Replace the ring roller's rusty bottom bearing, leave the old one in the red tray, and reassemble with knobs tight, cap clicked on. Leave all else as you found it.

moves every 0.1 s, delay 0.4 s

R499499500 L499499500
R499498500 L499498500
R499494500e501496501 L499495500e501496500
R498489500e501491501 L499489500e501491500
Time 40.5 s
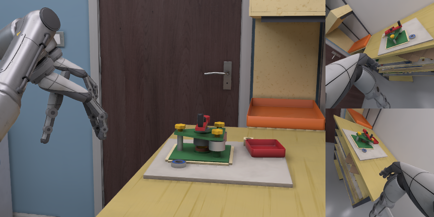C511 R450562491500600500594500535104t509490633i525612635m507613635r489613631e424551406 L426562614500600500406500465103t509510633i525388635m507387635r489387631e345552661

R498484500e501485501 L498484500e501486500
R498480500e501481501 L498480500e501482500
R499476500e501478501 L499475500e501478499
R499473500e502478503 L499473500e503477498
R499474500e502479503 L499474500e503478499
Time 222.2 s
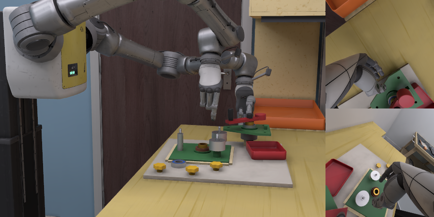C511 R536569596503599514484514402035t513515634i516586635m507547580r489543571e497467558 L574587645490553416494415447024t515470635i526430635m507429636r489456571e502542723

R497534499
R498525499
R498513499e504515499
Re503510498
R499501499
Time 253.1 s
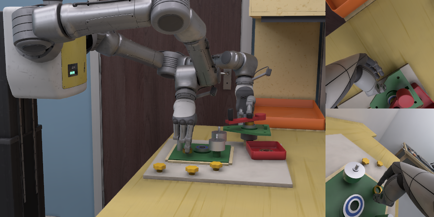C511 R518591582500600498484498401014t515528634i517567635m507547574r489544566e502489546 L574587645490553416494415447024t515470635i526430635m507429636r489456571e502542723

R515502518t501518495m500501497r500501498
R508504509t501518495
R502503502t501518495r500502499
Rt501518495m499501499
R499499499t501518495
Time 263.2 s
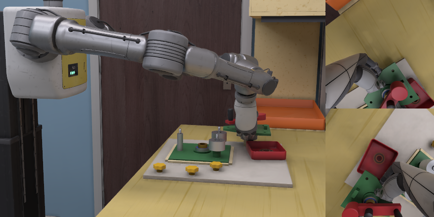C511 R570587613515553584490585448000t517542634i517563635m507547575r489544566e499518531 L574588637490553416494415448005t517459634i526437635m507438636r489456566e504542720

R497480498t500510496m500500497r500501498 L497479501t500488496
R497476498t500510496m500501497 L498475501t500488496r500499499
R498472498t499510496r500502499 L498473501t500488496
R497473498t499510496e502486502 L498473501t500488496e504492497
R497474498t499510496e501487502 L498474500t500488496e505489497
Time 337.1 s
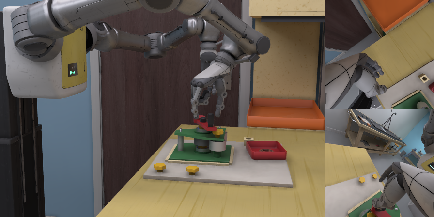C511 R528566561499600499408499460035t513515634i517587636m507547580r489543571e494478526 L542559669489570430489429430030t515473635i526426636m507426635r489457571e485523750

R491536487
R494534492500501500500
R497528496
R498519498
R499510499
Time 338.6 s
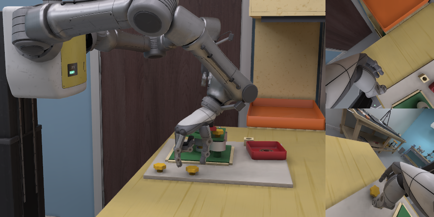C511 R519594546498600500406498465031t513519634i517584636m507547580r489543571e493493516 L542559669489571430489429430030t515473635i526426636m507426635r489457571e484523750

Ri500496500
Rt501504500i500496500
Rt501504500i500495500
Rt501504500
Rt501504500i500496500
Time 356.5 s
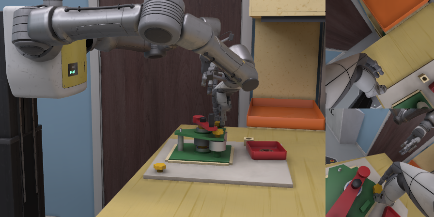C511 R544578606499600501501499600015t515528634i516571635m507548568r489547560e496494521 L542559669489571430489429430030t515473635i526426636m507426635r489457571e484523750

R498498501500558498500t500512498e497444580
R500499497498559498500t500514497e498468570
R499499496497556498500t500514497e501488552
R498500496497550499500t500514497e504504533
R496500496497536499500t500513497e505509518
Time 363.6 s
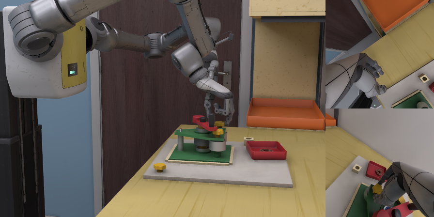C511 R544578606502600500590498456016t515527634i516571636m507547580r489543571e497466563 L542559669489571430489429430030t515473635i526426636m507426635r489457571e485523750

R498499499500561501500t501512497m500500497r500500497
R498500498500561501500t501512498m500500497r500500497
R498500499500561500500t501512498m500500497r500501497
R497499499500560500500t501512497m500500497r500501497
R497500499500560500500t501512497m500500497r500501497
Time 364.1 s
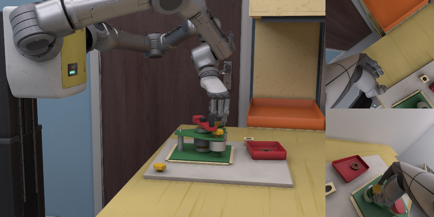C511 R544578605501600498505498400015t515528634i516570635m507547575r489543566e501483574 L542559669489571430489429430030t515473635i526426636m507426635r489457571e485523749

R497500499501561500500t501512497m500500497r500501498e503532484 Le501502499
R497500498501561499500t501512497m500501498
R498500498500561499500t501512497m500501498r500502499
R498500499501561500500t501512497
R498500499501561500500t501512497
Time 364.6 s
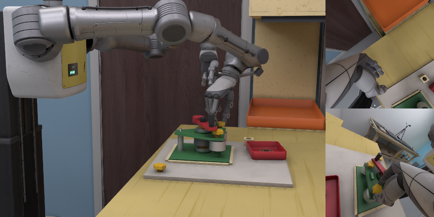C511 R544578606498600499413498451015t515528634i516570635m507547570r489545562e504503570 L542559669489571430489429430030t515473635i526426636m507426635r489457571e485523750

R498500499501561500500t501512497
R498499499501561499500t501512497e485488433
R498499499502561499500t501512497
R498499499502562499500t501512497
R498499499501562498500t501512497
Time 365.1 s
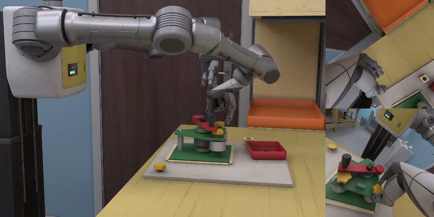C511 R544578606498600500417499555016t515527634i516570635m507548567r489547560e503504542 L542559669489570430489429430030t515473635i526426636m507426635r489457571e485523750

R497499499501561498500t501512498
R497500501501561498500t501512498
R497499502501560499500t501511498
R497498502501559499500t501512497e499426579
R498498501500559498500t501513497e498447580
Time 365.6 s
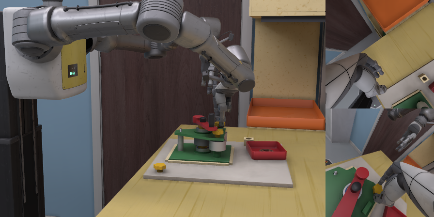C511 R544578606499600501513499599015t515528634i516570635m507548567r489547560e495488520 L542559669489571430489429430030t515473635i526426636m507426635r489457571e485524750

R499499498498559498500t501514497e499472568
R498499497497559498500e502492551
R497499497497555499500t501514497e506508533
R496500497497548500500e510519518
R495500498497531500500t501513497i502490497e509518509
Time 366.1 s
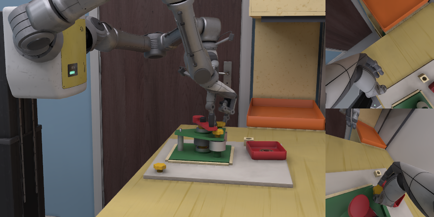C511 R545578607501600504593498536017t514526634i516568635m507548567r489547560e493458551 L542559669489571430489429430030t515473635i526426636m507426635r489457571e485523750

R495499498497513500500t501512497
Rt501511498
Rt500511498
Rt501509498i501490497
Rt500503499i500496499
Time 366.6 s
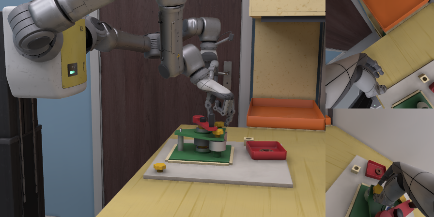C511 R545578606502600501591499458016t515527634i517570635m507548567r489547560e496463559 L542559669489571430489429430030t515473635i526426636m507426635r489457571e485523749

R498499499499497500500t500499500i500499500e503507492
Ri500501500e504510487
R497499498500497499500t500499500
R497499498500496499500t500499500e502506491
R498497499500494500500t499497500i500502500
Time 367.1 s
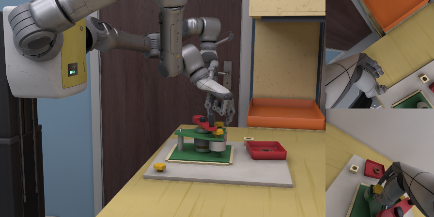C511 R545578606502600499591498459017t515527634i517571635m507548567r489547560e496464559 L542559669489571430489429430030t515473635i526426636m507426635r489457571e485523750

R498496500500481500500t499494500i500507500m500499503r500499502
R497496500500464500500t499493500i500511500m500499506r500499505
R497497499500450500500t499496500i499508500m500500507r500499506e493505452
R498498498500443500500i500503500m500500507r500499506
R498499498501439500500m500500506r500499505
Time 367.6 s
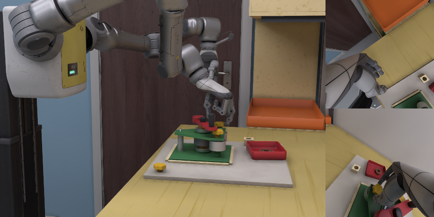C511 R544577606502600500596498472022t514523634i517575635m507548568r489546561e496466552 L542559669489570430489429430030t515473635i526426636m507426635r489457571e485523750

R498499497501438500500m500499505r500498504
R498499497501438500500r500499503
R498499498501438500500e504520491
R499499498501439501500
R499500496500439501500
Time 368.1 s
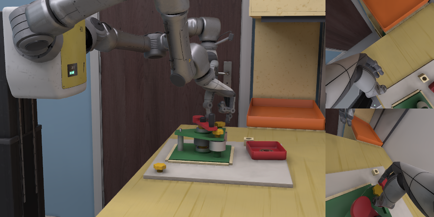C511 R544577606502600500583498556029t513519634i517582635m507547578r489545569e494469532 L542559669489571430489429430030t515473635i526426636m507426635r489457571e485524750

R499499498501439501500
R499498499500439501500
R499499499500438501500e519538550
R500499499499438500500e517544554
R499499499499439500500
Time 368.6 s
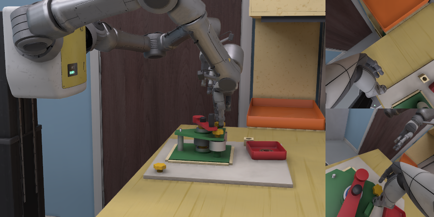C511 R544577605501600502477498597029t513519634i517582635m507547580r489544571e498481533 L542559669489571430489429430030t515473635i526426636m507426635r489457571e485523750

R499499499499439500500e508535562
R498498500498439500500
R498499501498439500500
R498498501498439500500
R498498500498439500500
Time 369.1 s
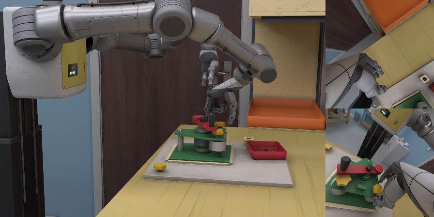C511 R544577605499600502403499523029t513519634i517582635m507547580r489544571e504498558 L542559669489571430489429430030t515473635i526426636m507426635r489457571e485523750

R498498499498439500500
R498499499499438499500e494469514
R498498500499438499500e495470502
R499498500499438499500
R499498501499439499500e494469490
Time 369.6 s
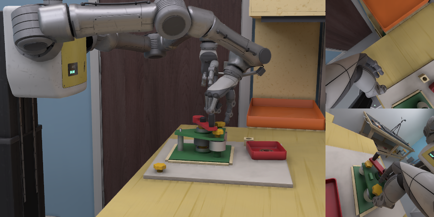C511 R544577605498600499434498425029t513519634i517582635m507547580r489544571e502492577 L542559669489571430489429430030t515473635i526426636m507426635r489457571e485523750

R498498501500439500500
R498497500500439500500
R498498499500439499500
R498498500500439499500e492475472
R498499500500440500500
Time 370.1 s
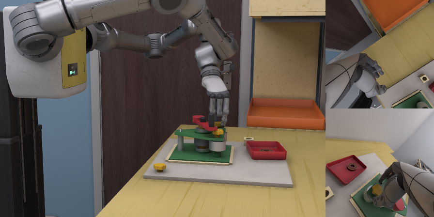C511 R544577606501600498538498408029t513519634i517582635m507547580r489544571e499474572 L542559669489570430489429430030t515473635i526426636m507426635r489457571e485524749

R497499499500440500500
R497499498501440500500e493492458
R498499498501444500500
R498499498501451500500
R499498499501469500500
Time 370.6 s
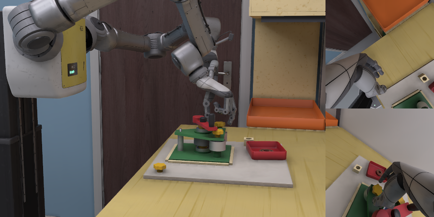C511 R544577606502600499600498492029t513519634i517582635m507547580r489544571e495462556 L542559669489570430489429430030t515473635i526426636m507426635r489457571e485523749

R500497500501487500500
R499498500
hold
hold
hold
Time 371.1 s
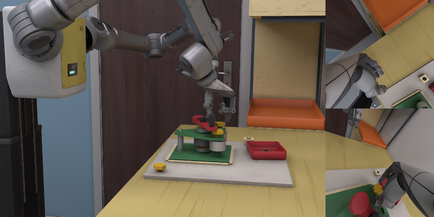C511 R544577606502600501581498558029t514520634i517582635m507547580r489544571e492457551 L542559669489571430489429430030t515473635i526426636m507426635r489457571e485523750

R499503500t500502500i499497500
R500506500t501504500i500495500
R499505500500501499500t501504500i500495500
R499501499t501504500i500495500
R498499498501501500500t501504500i500495500
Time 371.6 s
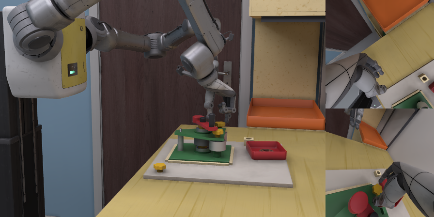C511 R544577606502600501581498558028t514520634i517582635m507547580r489544571e492457550 L542559669489571430489429430030t515473635i526426636m507426635r489457571e485523750

R498499499i500495500
Rt501503500i500495500
Rt501504500i500495500
Ri500499500
R498500499500503500500t500501500i500497499
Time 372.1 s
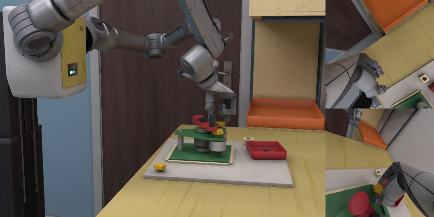C511 R544578606502600502582498557018t515526634i517574636m507547580r489544571e493460548 L542559669489571430489429430030t515473635i526426636m507426635r489457571e485523750

R498500499500518500500t500505499i501493498m500500499r500500499e504510495
R499500499500536500500t500509498i501488497m500500496r500500497
R499499499500549500500t501511497i502488497e508514514
R499499499500556500500t500511497i501488497m500500496r500500497
R498499499499559500500t501511497m500500497r500500497
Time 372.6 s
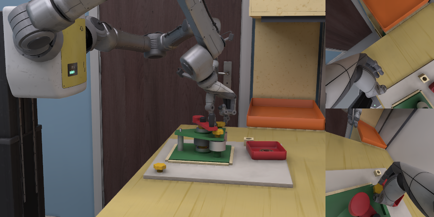C511 R544579606502600501587498548016t515528634i517572635m507547580r489544571e494461546 L542559669489571430489429430030t515473635i526426636m507426635r489457571e485523750

R498499499499559500500t501511497m500500497r500500497
R498500498499559500500t501511498m500500497r500500497e509521541
R498499498499559500500t501511498m500500497r500501497
R498499498499559500500t501511498m500500497r500501497
R497500498500558500500t501512497m500500497r500501497
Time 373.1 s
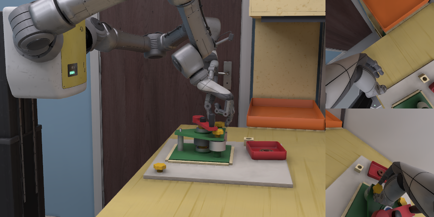C511 R544579606502600500590498455015t515528634i516570635m507547574r489544566e497468559 L542559670489571430489429430030t515473635i526426636m507426635r489457571e485524750

R497500498500558500500t501512497m500501497
R497500499500558501500t501512497r500501498
R497499499500558501500t501512497m500501499
R497499499500557500500t501512497m500501499r500501499
R497500499500557500500t501512497
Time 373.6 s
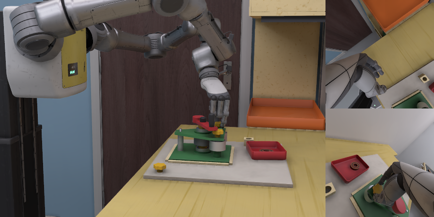C511 R544579605501600498504498400015t515527634i516570635m507547569r489545561e501483572 L542559669489571430489429430030t515473635i526426636m507426635r489457571e485523749

R497500499501558500500t501512497
R497500499501558500500t501512497
R497500499501557500500t501512497
R498499499500558500500t501512498e500511461
R498499499500558500500t501512498
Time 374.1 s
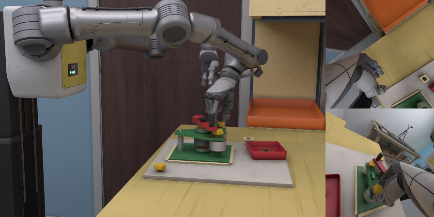C511 R544579605498600499415498447016t515527634i516570635m507549567r489546560e504502571 L542559669489571430489429430030t515473635i526426636m507426635r489457571e485523750

R498500499501558499500t501513497
R498500499501558499500t501512497
R498499499501558499500t501512497
R498499499501559499500t501512497
R498499499502559499500t501512497e481481449
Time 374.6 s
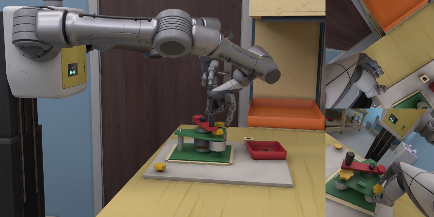C511 R544579606498600500412498547016t515527634i516570635m507549567r489546560e504506548 L542559669489570430489429430030t515473635i526426636m507426635r489457571e485523750

R498499499502559499500t501512497
R498500499501558499500t501512497
R498500501500558499500t500512497
R497499502501558499500t500511498
R497499502501556498500t500511498e500420574
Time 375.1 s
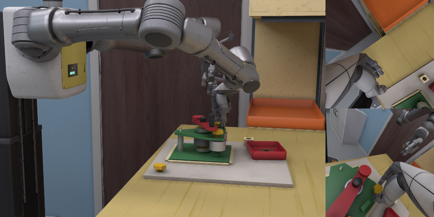C511 R544579606499600501498499600015t515528634i516570635m507549567r489546560e496496520 L542559669489571430489429430030t515473635i526426636m507426635r489457571e485524750

R498498500500552498500t500512498e499438580
R498499497498544498500t500513497i501491498e498462567
R497500497497527498500t500514497e498483540
R497499497t500514497
Rt500513497i502490497
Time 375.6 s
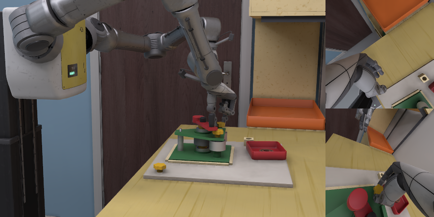C511 R544579607500600504584498555017t515526634i516569635m507549567r489546560e493462542 L542559669489571430489429430030t515473635i526426636m507426635r489457571e485523750

Rt500512497i502489497
Rt500508498i501491498
R498499499499499500500t500503500i500497500
R498499499500498500500t500499500i499500500
R498499498500497500500e502506492
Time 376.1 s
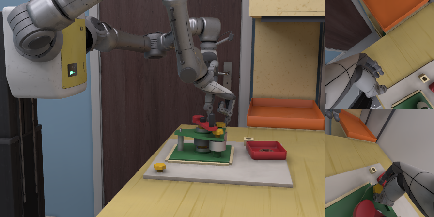C511 R544579606502600501594498534015t515528634i517571636m507549567r489546560e492458552 L542559669489571430489429430030t515473635i526426636m507426635r489457571e485524749

R499500498500497500500t500499500i500500499
R498499499500497500500t500499500i500501500
R498497499500493500500t499497500i500503500
R497495500500479500500t499494500i500508500m500499504r500499503
R497495500501464500500t499492500i501510499m500498507r500498506
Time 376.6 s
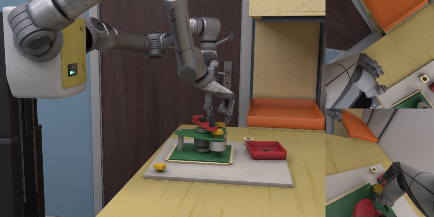C511 R544579606502600501593498537018t515527634i516573636m507549567r489546560e493459550 L542559669489571430489429430030t515473635i526426636m507426635r489457571e485524750

R497497498501452500500i500507500m500499509r500497507
R499499496500447500500t499498500i500502500m499500507r500498507
R500499495500444500500m499500505
R500499497501443500500m500500503r500500503
R500499498501443501500m500500502 L498499501
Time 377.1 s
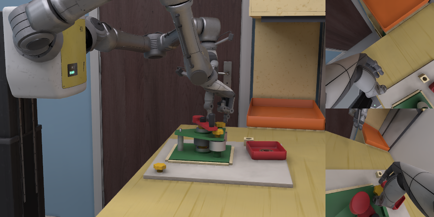C511 R543577607501600501566498575029t513519634i516583635m507547574r489544566e493469531 L542559669489571430489429430030t515473635i526426636m507426635r489457571e485524750

R499499499501443501500
R499499500500442501500m500500501r500500501
R499499500500443501500
R499498500500443501500
R499499500499443500500
